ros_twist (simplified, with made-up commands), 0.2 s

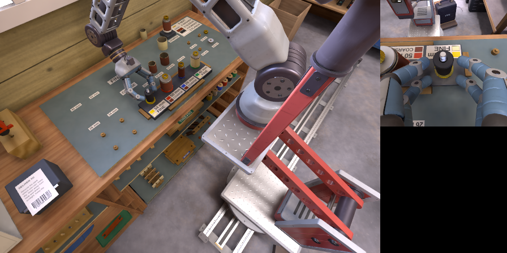R 667 212 892, -72 3 -69, 4 100 0, 43, tips 18 -29 147, 18 30 147, -18 28 147, -18 -28 146. Base. Camera 237 460 1444, 31 -38 -87, -77 -64 1

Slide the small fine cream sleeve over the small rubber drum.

twist: {linear: {x: 0.005, y: -0.005, z: 0.085}, angular: {x: 0.00, y: 0.00, z: 0.00}}
gripper: {position: 0.043}
thumb: {thumb_x: 0.000, thumb_y: 0.000, thumb_z: 0.000}
index: {index_x: 0.000, index_y: 0.000, index_z: 0.000}
middle: {middle_x: 0.000, middle_y: 0.006, middle_z: 0.001}
ring: {ring_x: 0.000, ring_y: 0.000, ring_z: 0.000}
cmd_vel: {linear: {x: 0.000, y: 0.000}, angular: {z: 0.00}}
